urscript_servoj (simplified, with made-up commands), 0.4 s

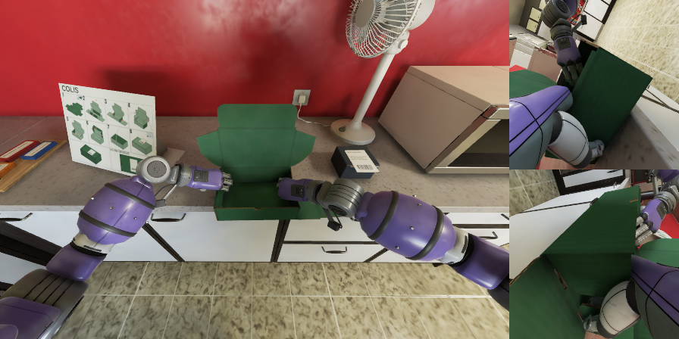R joints 50 51 -59 113 34 -33 -39, 498 -115 911, 73 -7 -68, 8 100 -2, 0, tips 13 33 125, 21 46 124, 4 48 123, -12 47 121. L joints 39 34 -23 99 75 -65 -81, 496 118 916, 46 -17 -87, 8 99 -15, 4, tips 17 -41 121, 21 -60 124, 4 -60 124, -13 -61 122. Torso joints 492. Base. Head 0 46. Camera 132 0 1386, 69 0 -72, 0 -100 0
right: servoj([0.8706, 0.8978, -1.0236, 1.9787, 0.5935, -0.5737, -0.6744])
right: rq_move(255)
right: set_thumb([0.013, 0.033, 0.125])
right: set_index([0.021, 0.046, 0.124])
right: set_middle([0.004, 0.048, 0.123])
right: set_ring([-0.012, 0.047, 0.121])
left: servoj([0.6812, 0.5896, -0.3991, 1.7278, 1.3142, -1.1354, -1.4140])
left: rq_move(245)
left: set_thumb([0.017, -0.041, 0.121])
left: set_index([0.021, -0.060, 0.124])
left: set_middle([0.004, -0.060, 0.124])
left: set_ring([-0.013, -0.061, 0.122])
set_torso([0.492])
set_base([0.000, 0.000, 0.0000])
set_head([-0.0002, 0.8050])

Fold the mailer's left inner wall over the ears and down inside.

right: servoj([0.8691, 0.8958, -1.0255, 1.9735, 0.5919, -0.5702, -0.6761])
right: set_thumb([0.015, 0.050, 0.120])
right: set_index([0.020, 0.039, 0.122])
right: set_middle([0.004, 0.047, 0.123])
right: set_ring([-0.012, 0.046, 0.120])
left: servoj([0.6818, 0.5924, -0.4059, 1.7346, 1.2923, -1.1348, -1.3980])
left: rq_move(255)
left: set_thumb([0.017, -0.062, 0.113])
left: set_index([0.020, -0.046, 0.119])
left: set_middle([0.004, -0.052, 0.121])
left: set_ring([-0.012, -0.057, 0.120])
set_base([0.000, 0.000, -0.0002])
